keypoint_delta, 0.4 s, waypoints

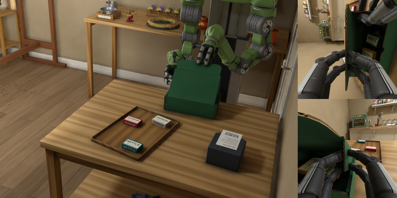R 153 698 1536, -8 8 -99, -99 5 9, 0, tips 18 -6 145, 18 6 145, -18 8 146, -18 -5 146. L 284 616 1551, -33 36 -87, 12 93 33, 0, tips 18 5 146, 18 -7 147, -18 -7 146, -18 6 146. Base. Camera 808, 2 46 89, 100 -5 0

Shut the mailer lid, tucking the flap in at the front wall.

R500500500500498499500498499t501529479i499468480m499464478r500541466 L505550510493439482496436492t500474483i500539471m500538472r500463473 B500500500
